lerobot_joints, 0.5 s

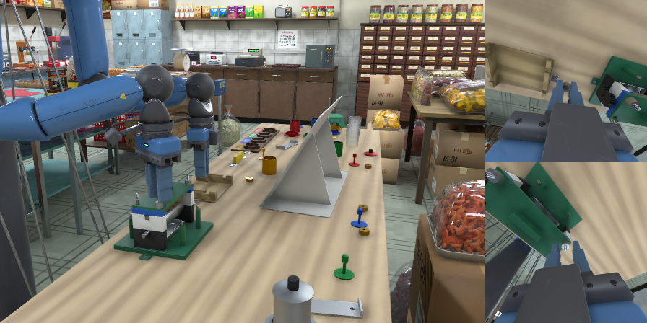R joints -15 -13 119 0 -106 -31, 344 -147 961, 0 0 -100, 71 -70 0, 27. L joints -17 -4 104 0 -100 7, 397 119 926, 0 1 -100, -17 -98 -1, 14. Torso joints 829. Base. Camera 545 -972 1273, -3 96 -28, 100 4 1
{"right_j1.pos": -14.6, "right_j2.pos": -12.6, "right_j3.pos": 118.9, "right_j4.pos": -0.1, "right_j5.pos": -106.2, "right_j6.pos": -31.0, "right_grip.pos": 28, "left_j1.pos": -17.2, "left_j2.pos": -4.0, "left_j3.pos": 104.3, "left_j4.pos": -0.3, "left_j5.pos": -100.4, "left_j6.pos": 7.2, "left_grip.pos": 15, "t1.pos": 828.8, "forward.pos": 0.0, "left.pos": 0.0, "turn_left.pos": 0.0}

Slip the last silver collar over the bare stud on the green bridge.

{"right_j1.pos": 1.8, "right_j2.pos": -3.6, "right_j3.pos": 110.8, "right_j4.pos": 0.1, "right_j5.pos": -107.2, "right_j6.pos": -41.0, "right_grip.pos": 34, "left_j1.pos": -31.7, "left_j2.pos": -4.5, "left_j3.pos": 114.6, "left_j4.pos": -0.2, "left_j5.pos": -110.3, "left_j6.pos": 21.7, "left_grip.pos": 0, "t1.pos": 828.8, "forward.pos": 0.1, "left.pos": -0.1, "turn_left.pos": 0.0}
